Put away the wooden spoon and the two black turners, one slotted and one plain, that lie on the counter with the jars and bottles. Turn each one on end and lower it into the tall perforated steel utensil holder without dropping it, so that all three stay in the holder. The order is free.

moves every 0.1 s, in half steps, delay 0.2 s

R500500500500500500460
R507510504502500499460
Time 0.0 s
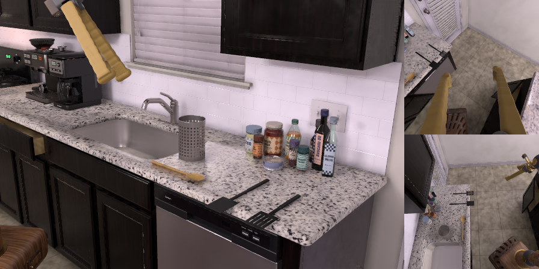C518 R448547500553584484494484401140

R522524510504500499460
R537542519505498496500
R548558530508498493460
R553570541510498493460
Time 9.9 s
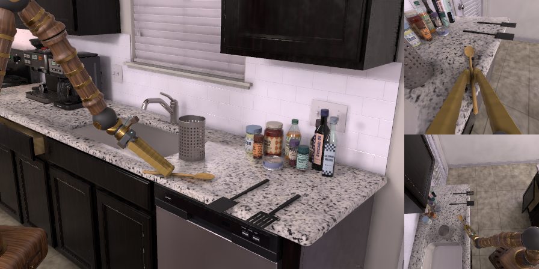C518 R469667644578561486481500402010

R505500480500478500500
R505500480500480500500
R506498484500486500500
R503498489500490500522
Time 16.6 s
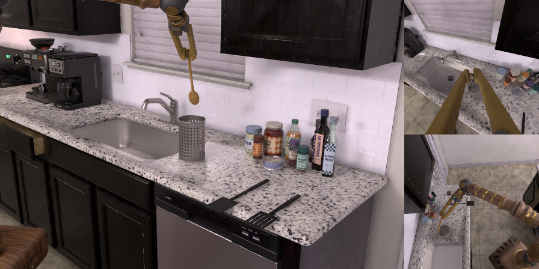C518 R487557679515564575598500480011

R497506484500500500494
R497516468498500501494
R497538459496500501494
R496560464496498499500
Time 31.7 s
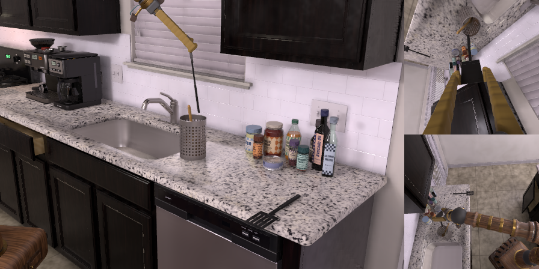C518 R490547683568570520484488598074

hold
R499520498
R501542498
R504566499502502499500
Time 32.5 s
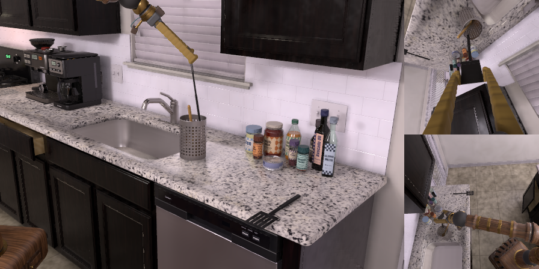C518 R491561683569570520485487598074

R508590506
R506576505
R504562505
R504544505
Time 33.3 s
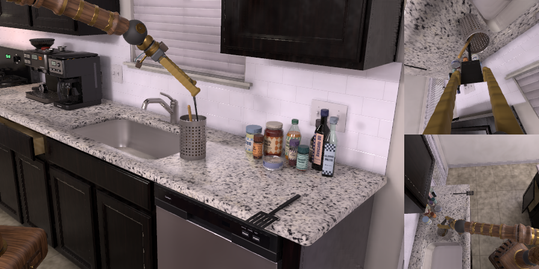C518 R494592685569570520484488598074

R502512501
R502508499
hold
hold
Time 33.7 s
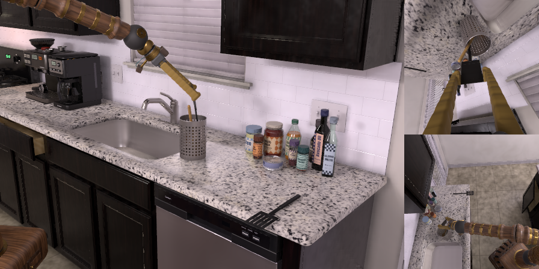C518 R494596686569570520484487598074

hold
R500500500500500500519
hold
hold
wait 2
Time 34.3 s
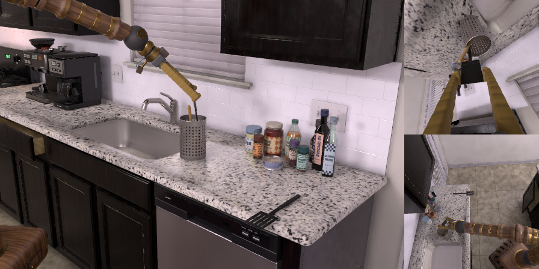C518 R494597685569570520484488598074

hold
hold
hold
R496492499
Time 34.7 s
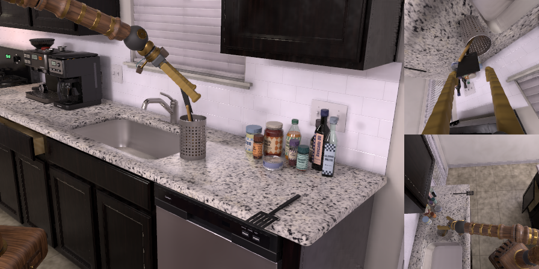C518 R494597685569570520484487598093

R489482497
R480468495
R471454492
R466444491
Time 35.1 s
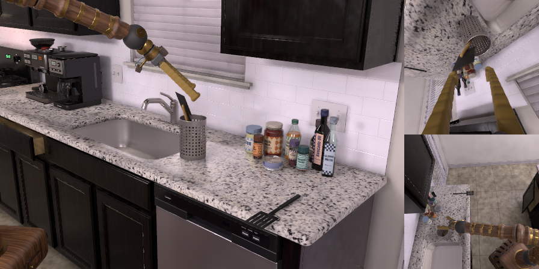C518 R493595685569570520485487598093

R464444490
R471454492
R479466493
R487482498
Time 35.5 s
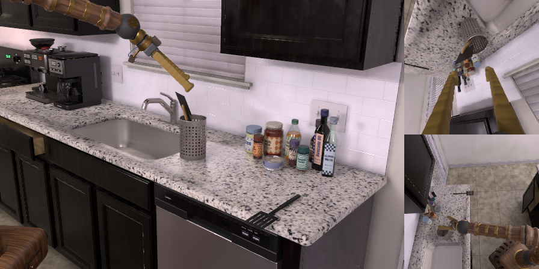C518 R487586684569570520484487598093

R493490498
R498496501
R500498500
hold
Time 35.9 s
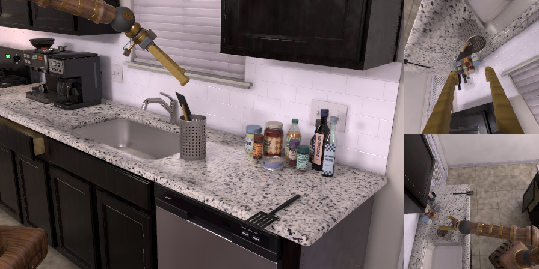C518 R483580682569570520484487598093

hold
hold
R507504488505504503504
R513510471510510505500
R520518455515514508500
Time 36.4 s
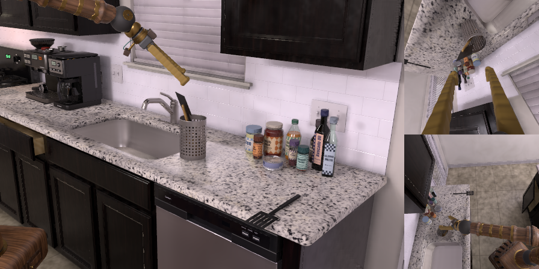C518 R483579682569570520485487598093

R525522441520518511500
R528526432525522514500
R531528428525524514500
R533530428525524514500
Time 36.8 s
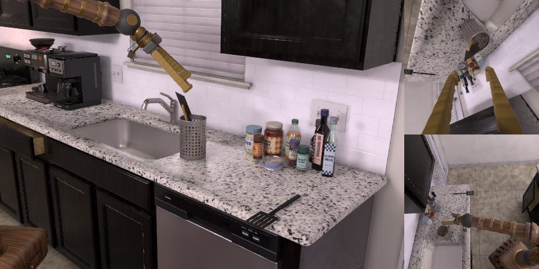C518 R488584671566572522497473596093

R531530427525524514500
R531530427525524514500
R531530427524524512500
R531532427524526512500
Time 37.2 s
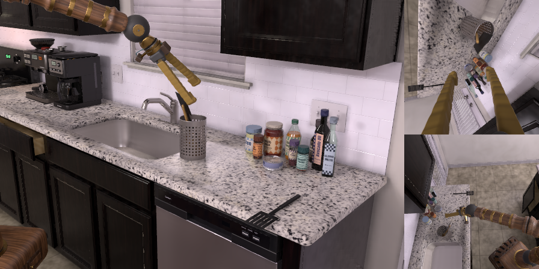C518 R494590656562574525517456588097

R531532427523526514500
R531534427523524514500
R531534427525524514500
R529534427524526512500
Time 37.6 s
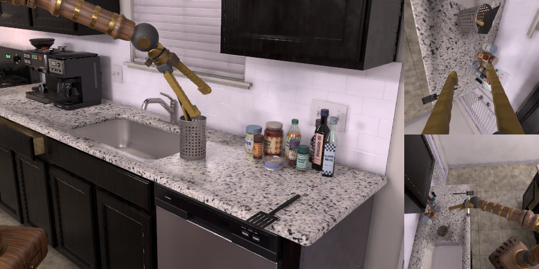C518 R501597640559576529538443573097

R529536427524526512500
R528538425525524514500
R528538425525524514500
R528538425525524514500
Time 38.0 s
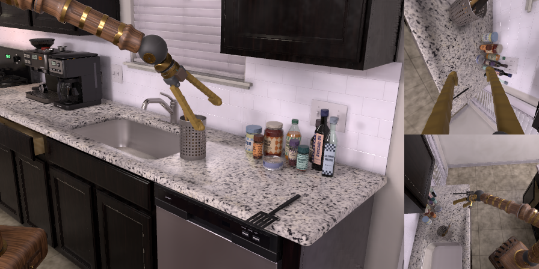C518 R508605624557575533555435552097

R528540423525522514500
R528540423525522514500
R528540423525524514500
R528542423525524514500
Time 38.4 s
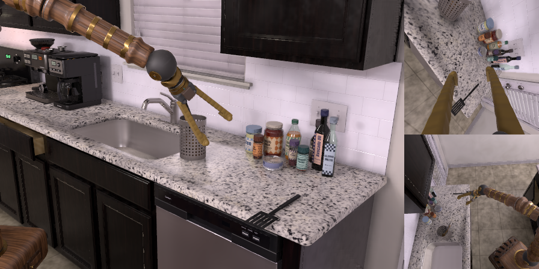C518 R514614607555574539569434529097

R528544423525522514500
R528546423525522514500
R526544424525522516500
R524544424525522516500
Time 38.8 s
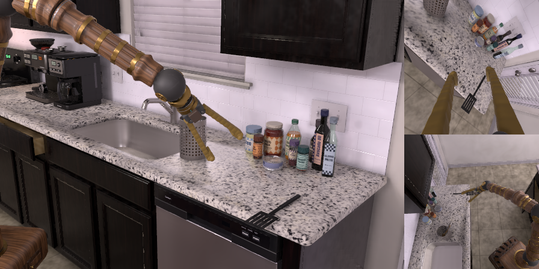C518 R520622592554572543578438507097

R524546424525524514500
R524546424527524513500
R524546426527522513500
R525548428525522514500
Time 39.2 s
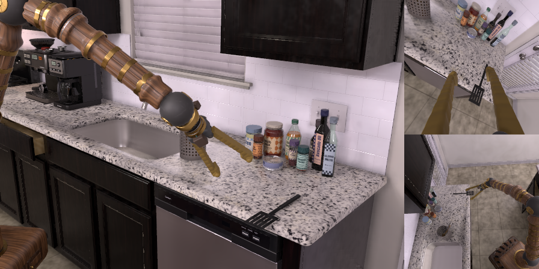C518 R526633574554569549584450478097

R524546431525522514500
R520546434527522515500
R522546438527522515500
R524546445525522514500
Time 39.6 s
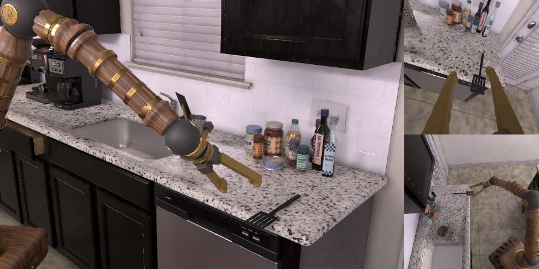C518 R531643558554564554583466456097

R522544454525522514500
R519538465525520514500
R517534479524518512500
R513524488517514510500
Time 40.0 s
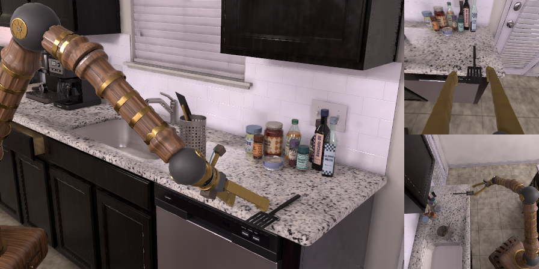C518 R536653547556559558578486438097

R509516495512508505500
R504508499505504503500
R500504500502502501500
hold
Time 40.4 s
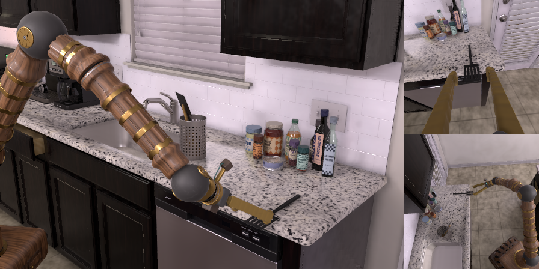C518 R538658545557556560573498432097

hold
hold
R508512506
R514528513
R518540520500498500500
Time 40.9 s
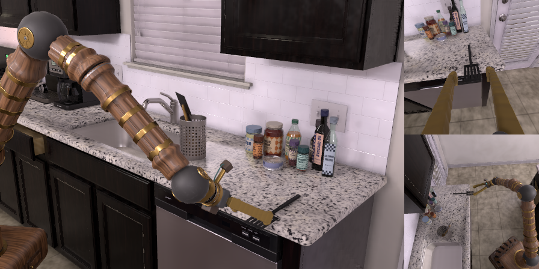C518 R538658544558555560572500431097

R521542521
R520540519
R515532516
R512524513500500500500
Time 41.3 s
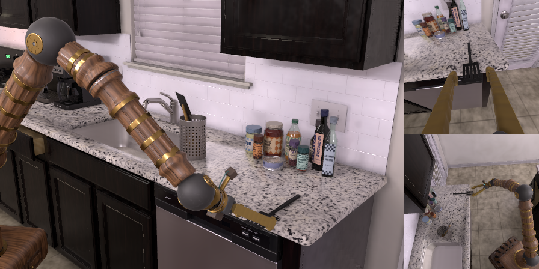C518 R542665548557556561573500432097

R509520510
R506510505
R501502502
hold
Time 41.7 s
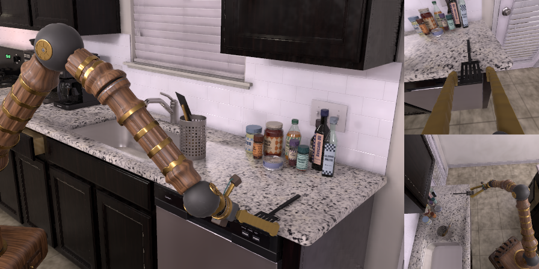C518 R545672551557556561573500432097

R500498500500500500460
R500498500500500500460
R500500500500500500460
hold
